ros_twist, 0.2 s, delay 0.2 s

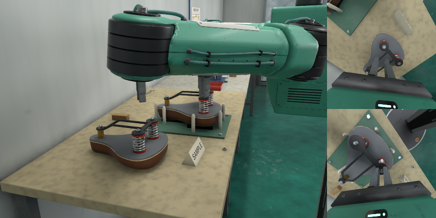R 368 -17 145, 0 0 -100, -89 45 0, 12. L 501 229 186, 0 0 -100, -63 78 0, 17. Base. Camera 118 969 414, 37 -88 -31, -93 -38 -3

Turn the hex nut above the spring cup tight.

right_twist: {linear: {x: -0.002, y: 0.005, z: 0.000}, angular: {x: -0.01, y: 0.00, z: -1.36}}
right_gripper: {position: 0.000}
left_twist: {linear: {x: 0.000, y: 0.000, z: 0.000}, angular: {x: 0.00, y: 0.00, z: 0.00}}
left_gripper: {position: 0.017}
cmd_vel: {linear: {x: 0.000, y: 0.000}, angular: {z: 0.00}}
